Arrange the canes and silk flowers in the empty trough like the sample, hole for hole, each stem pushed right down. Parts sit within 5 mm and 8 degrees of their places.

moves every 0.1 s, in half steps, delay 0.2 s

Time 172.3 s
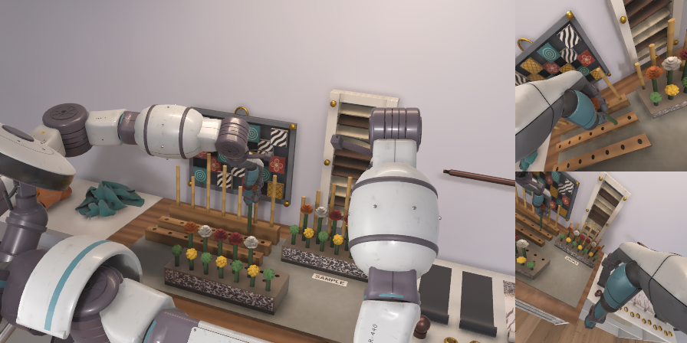C522 R570621501501600500535500594119t521486652i530630654m506630655e548645397 L506662605500600500472500404000t522450652i534429654m508435653e382612591

L533496391498506500500e545490474
L531498391498506500500t500495498e545488472
L526502390498506500500e546486470
L524504389498506500500m500502499
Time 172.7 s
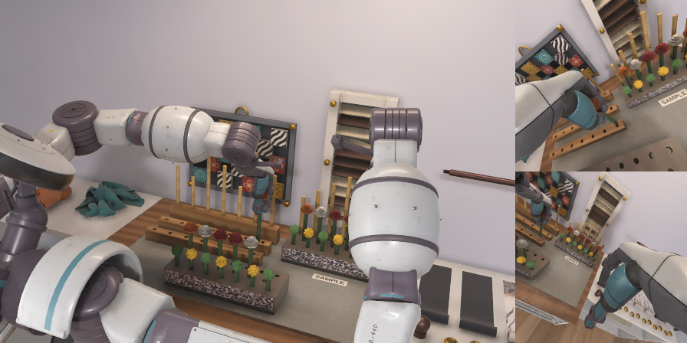C522 R570621501501600500535500594119t521486652i530630654m506630655e548645397 L512660583500600500468500405000t522450652i534429655m508435654e391609586

L518506392
L511506404498504500500
L504506425e530494478
L497506447e519494485
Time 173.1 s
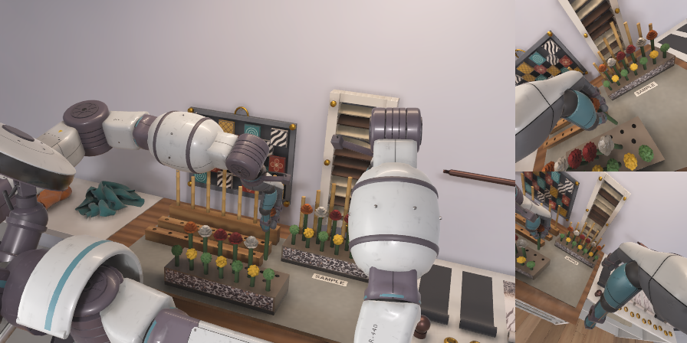C522 R570621501501600500535500594119t521486652i530630654m506630655e548645397 L517661561500600499465499406000t522450652i534429655m508435653e401607580

L495504470e508494492
L497504486e505500497
hold
hold
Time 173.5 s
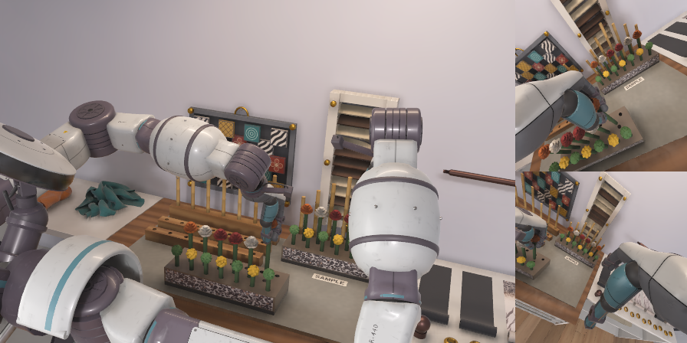C522 R570621501501600500535500594119t521486652i530630654m506630655e548645397 L517662549500600499464499407000t522450652i534429655m508435653e405606577

hold
hold
L496512501
L494522500
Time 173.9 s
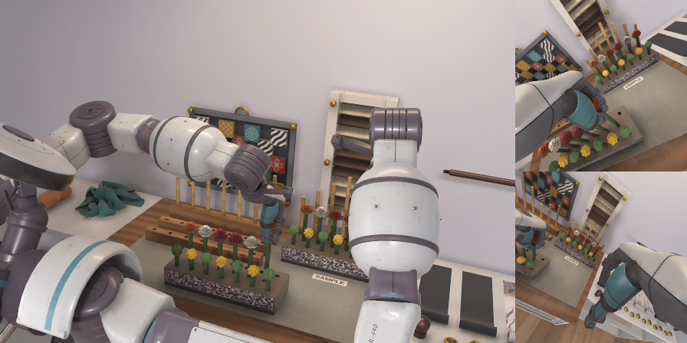C522 R570621501501600500535500594119t521486652i530630654m506630655e548645397 L517662548500600499464499407000t522450652i534429655m508435653e405606577

L496526501
L500520500
L500520500
L500522498
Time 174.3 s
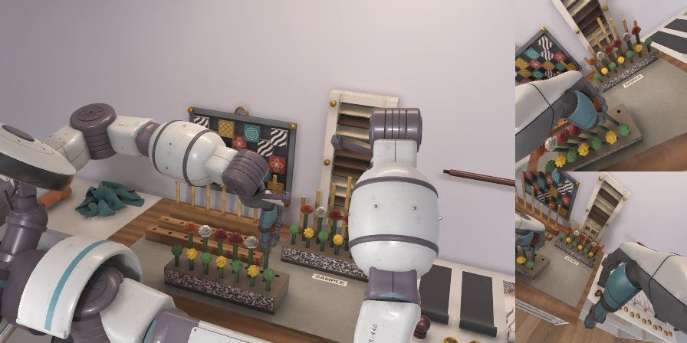C522 R570621501501600500535500594119t521486652i530630654m506630655e548645397 L517666549500600499464499407000t522450652i534429655m508435653e404608578

L500528498502500500500
L499534496504500499500
L499538494504500499500e506508499
L499538496504500499500
